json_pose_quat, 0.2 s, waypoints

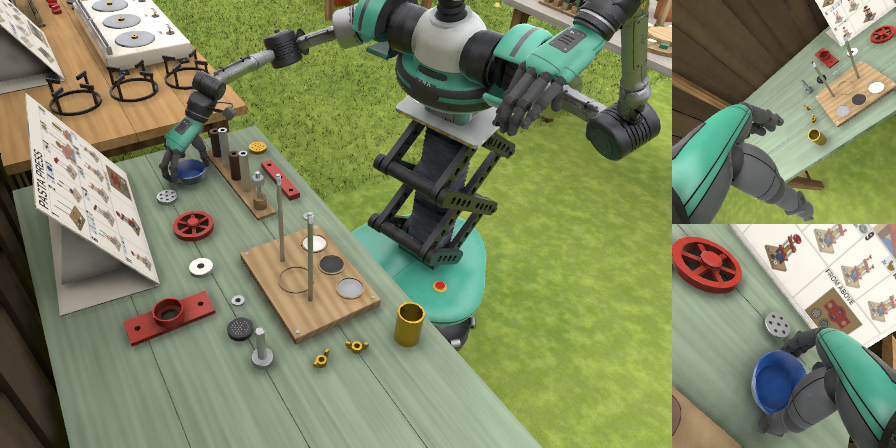R 661 -336 786, -1 0 -100, 100 0 -1, 83, tips 15 -3 124, 24 94 125, 6 98 125, -10 40 66, -22 39 60. L 459 398 1185, 0 0 -100, -95 30 0, 96, tips 15 12 123, 21 -106 124, 4 -106 125, -13 -107 122, -28 -104 102. Base. Camera 1198 676 1592, -55 -50 -67, -70 72 3
{"right": {"position": [0.661, -0.336, 0.786], "rotation": [0.002, -0.707, -0.708, 0.003], "gripper": 0.083, "thumb": [0.015, -0.003, 0.124], "index": [0.024, 0.094, 0.125], "middle": [0.006, 0.098, 0.125], "ring": [-0.010, 0.040, 0.066], "little": [-0.022, 0.039, 0.060]}, "left": {"position": [0.459, 0.398, 1.185], "rotation": [0.001, 0.591, -0.807, 0.001], "gripper": 0.096, "thumb": [0.015, 0.012, 0.123], "index": [0.021, -0.106, 0.124], "middle": [0.004, -0.106, 0.125], "ring": [-0.013, -0.107, 0.122], "little": [-0.028, -0.104, 0.102]}, "base": [0.000, 0.000, 0.000]}

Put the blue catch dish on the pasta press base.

{"right": {"position": [0.661, -0.335, 0.786], "rotation": [0.000, -0.710, -0.704, 0.002], "gripper": 0.075, "thumb": [0.015, 0.003, 0.124], "index": [0.024, 0.089, 0.125], "middle": [0.006, 0.093, 0.125], "little": [-0.021, 0.039, 0.060]}, "left": {"rotation": [-0.002, 0.591, -0.807, -0.002]}}
